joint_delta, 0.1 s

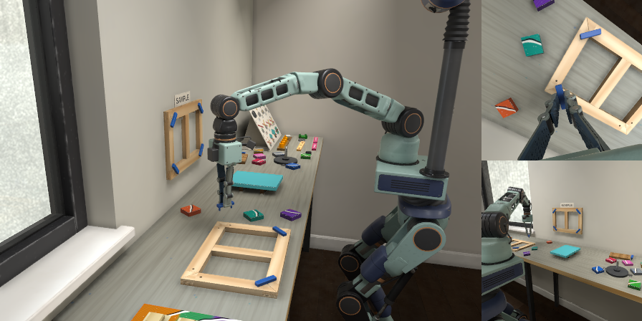R joints -39 62 11 42 -10 76 -5, 523 472 913, -1 1 -100, -79 61 1, 13. Torso joints 333. Base. Camera 109 1504 1362, 32 -90 -28, -94 -34 1

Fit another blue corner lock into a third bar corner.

R502505499507500489499494
